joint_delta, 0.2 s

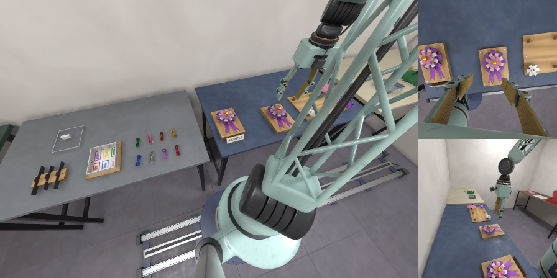R joints 52 19 124 0 36 -28, 381 -449 208, 0 0 -100, -41 -91 0, 90. Torso joints 83. Base. Camera 43 179 689, 49 -24 -84, -44 -90 0

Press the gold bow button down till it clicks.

done
